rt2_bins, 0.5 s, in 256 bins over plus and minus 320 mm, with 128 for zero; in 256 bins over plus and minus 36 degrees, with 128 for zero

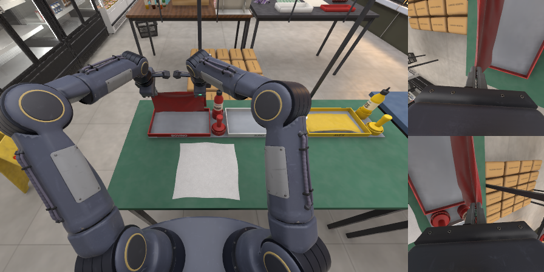R 675 17 174, 49 1 -87, 87 0 49, 2. L 675 228 173, 49 0 -87, -87 -1 -49, 2. Base. Head 0 52. Camera 49 1 648, 61 0 -79, 0 -100 0

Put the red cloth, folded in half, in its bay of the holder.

0 127 128 102 128 128 128 250 127 128 102 128 128 128 255 128 128 128 128 128
